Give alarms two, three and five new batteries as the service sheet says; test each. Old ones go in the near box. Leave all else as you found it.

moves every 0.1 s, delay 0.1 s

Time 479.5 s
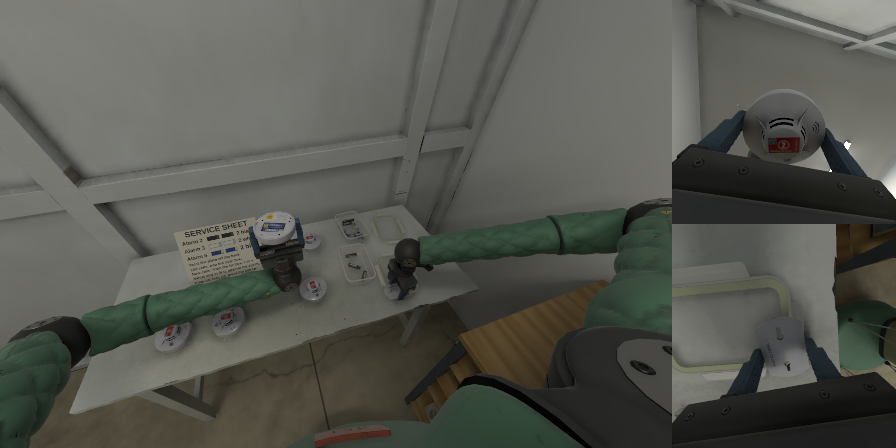C543 R555688361500600500530500405057e662576328 L461592349500400500404500471099e353624290 E483542

hold
hold
R500502497499500500500
R500498497
R500492498
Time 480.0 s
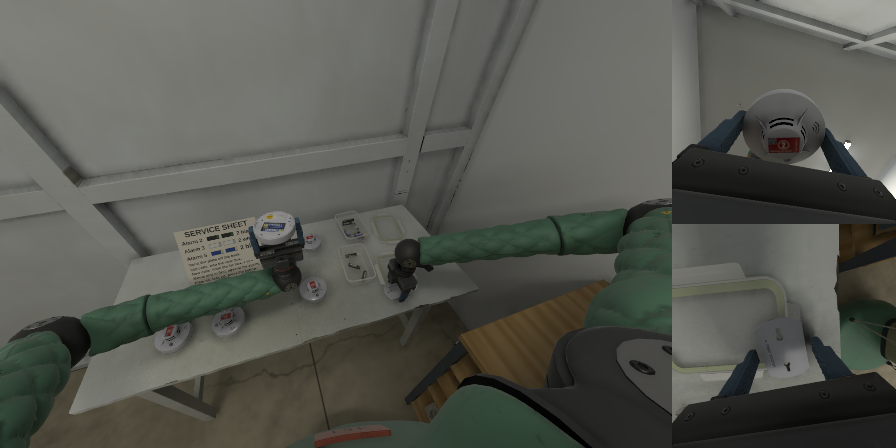C543 R554688361499600501530501405072e662576327 L461592349500400500404500471099e353624290 E483542

R499479499
R499465498
R497452497500501500500
R494442498500502500500
R489439498500503500500e501484501
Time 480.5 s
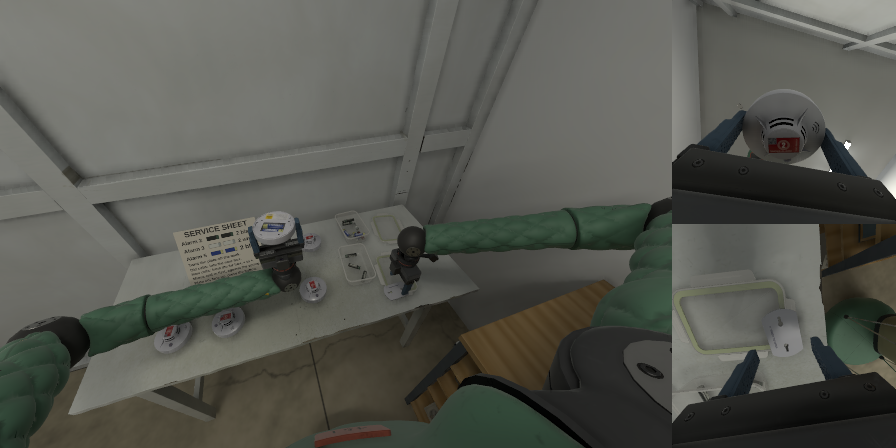C543 R554672360499600500529500404072e665572324 L461592349500400500404500471099e352624289 E483542

R486439498500504500500e498484505
R482440497500504500500e495487509
R479444496499505500500e491490514
R475446496499505500500e486490520
R471447495500504500500
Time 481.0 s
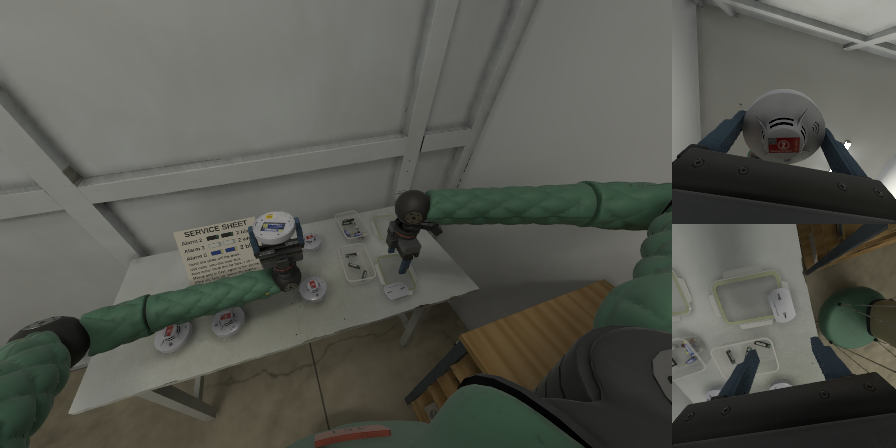C543 R545640359499600500521500402072e665563325 L461592349500400500404500471099e352624290 E483542

R466449494500504500500
R463453493500504500500
R459455493500505500500
R455456493500505500500e459487542 Le502501502
R451458493499504500500e453484544
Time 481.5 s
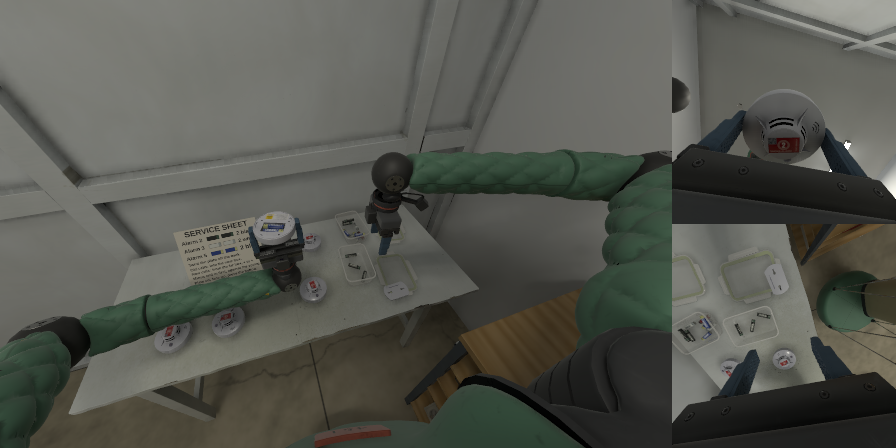C543 R526615357499600500513501401072e653558340 L461592349500400500404500471099e352624289 E483542

R448461492500504500500e449485543
R444462490500505500500e443485543
R442464490500505500500e440483540
R442465491500504500500e438483536 Le501501503
R441464490500504501500e436480531
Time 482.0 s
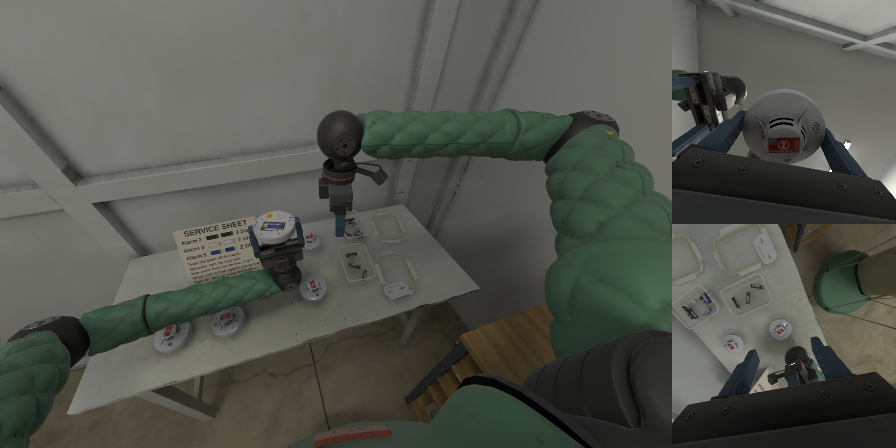C543 R497593353499600500504500400072e626547363 L462591349500400500404500471099e353623289 E483542

R443465490500504501500e438480526
R443467490500504500500e436482523
R451469492500504500500
R460477493500504501500
R473488495500503501500
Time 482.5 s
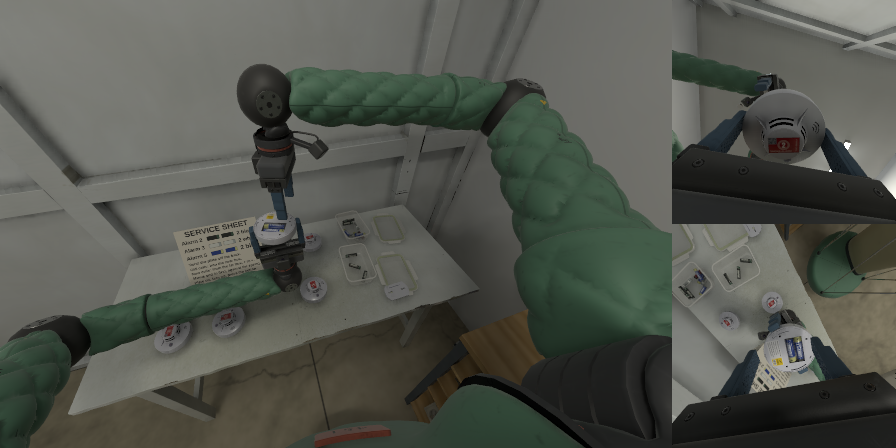C543 R469578349500600500497500400072e593536376 L462592349500400500404500471099e354623290 E483542

R484497496
R494501498
hold
hold
hold
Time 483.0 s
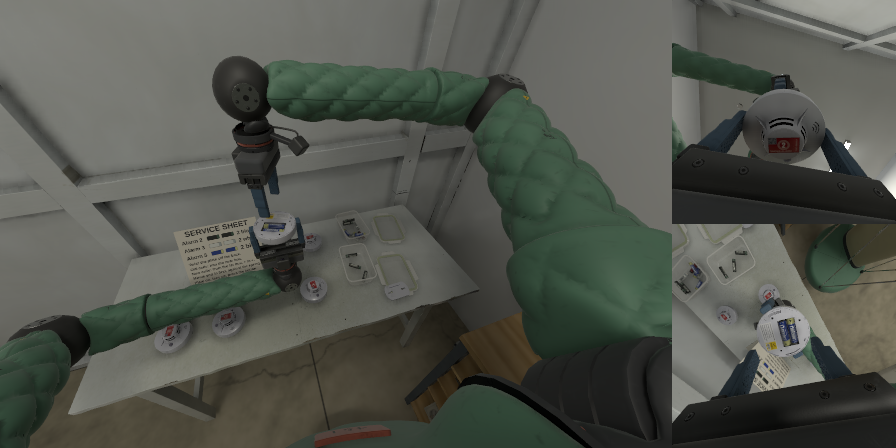C543 R463577348499600500495500400072e584534378 L462592348500400500404500471099e353623289 E483542

hold
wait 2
R501504501502500504460
R502511503504500509460
R504516506506500513460
R505518507507500516460
